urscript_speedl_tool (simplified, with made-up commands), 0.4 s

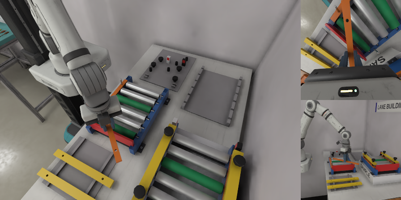R -159 507 299, -1 100 0, 93 1 38, 17. Base. Camera 1501, -2 78 63, 100 3 0

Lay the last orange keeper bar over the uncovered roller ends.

speedl(in_tool([0.035, 0.143, -0.006, 0.01, 0.00, 0.68]), a=5)
rq_move(255)
set_base([0.000, 0.000, 0.000])
